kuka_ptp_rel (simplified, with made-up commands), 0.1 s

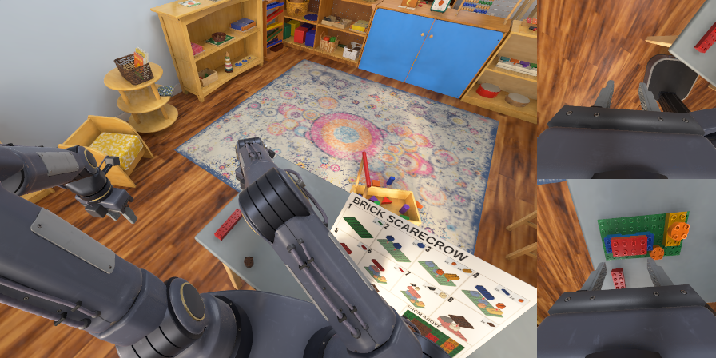R joints -58 80 -42 61 31 62 50, 491 160 90, 1 0 -100, -43 -90 0, 74. L joints 40 7 -8 110 -16 49 -38, 278 487 187, 0 0 -100, 1 -100 0, 45. Torso joints 500. Base. Camera 47 18 767, 61 12 -78, 20 -98 0

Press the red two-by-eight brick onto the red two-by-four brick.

R: PTP_REL {A1 -2.21, A2 0.70, A3 0.81, A4 0.68, A5 0.39, A6 -0.83, A7 1.84}
R: GRIP(45.5)
